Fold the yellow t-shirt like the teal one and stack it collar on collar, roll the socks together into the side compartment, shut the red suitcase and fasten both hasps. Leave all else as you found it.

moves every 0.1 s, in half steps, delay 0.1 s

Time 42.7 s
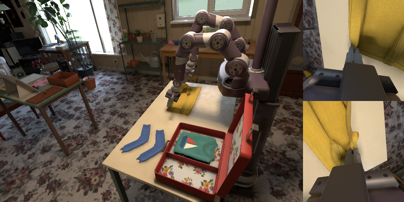C533 R554664565467594508425468559004e582542559 L513679509465592520581540457004e549559490

R535520481494518511500 L511504493507500509500
R532524482494516511500 L511506493505500508500
R531526484494516511500 L510506495505500510500
R530530483494516511500 L510508495505500510500
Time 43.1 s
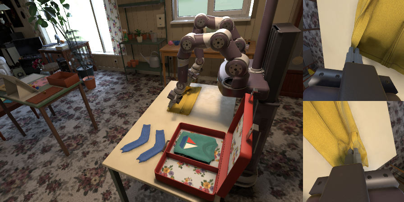C533 R560669562461592509434466567004e581546558 L515680508460589523579546459004e549561489

R527532484492518510500 L510510495505500508500
R522534487491518512500 L508510495505500508500
R521536489491516512500 L506510496505500510500
R519538490491516512500 L506510496505500510500
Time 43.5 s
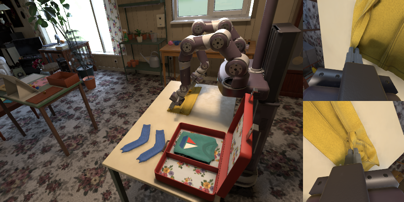C533 R565677559455589509447465578004e576559558 L516683508454585526575553461004e549565489

R516536491494516511500 L507510498505500508500
R510522495495510507500 L505506498504500506500
Re525504494
Re525492494
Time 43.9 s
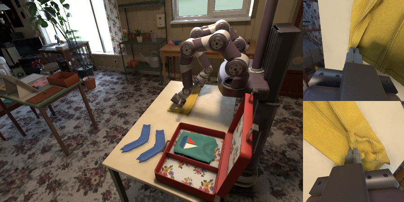C533 R567682558451587509455466583004e575567558 L517684507451582529573557462004e549568490

R503498499e519494494 Le499500502
hold
hold
hold
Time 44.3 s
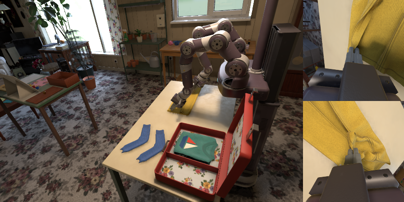C533 R567682558451587509455466583004e578566557 L517684507451582529573557463004e549568490

hold
R500500500 L500500500
L499500502
R500500500
hold
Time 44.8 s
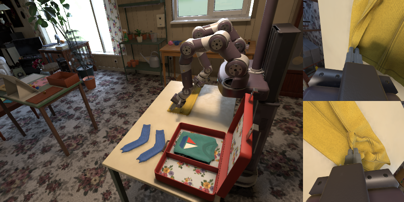C533 R567682558451587509455466582004e578566557 L517684508451582529573557463004e549568490

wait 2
R505498498 L503498497
R508498495502500501500 L505498498502500501500
R511498493 L507498498
R511498493 L506498496
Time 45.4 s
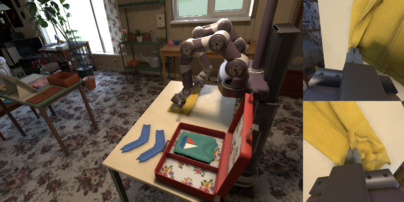C533 R567682558451587509455466582004e577566557 L517684507451582529573557463004e549568490

R509498493 L506498496
R509496493497500501500 L505498498
L504498499
hold
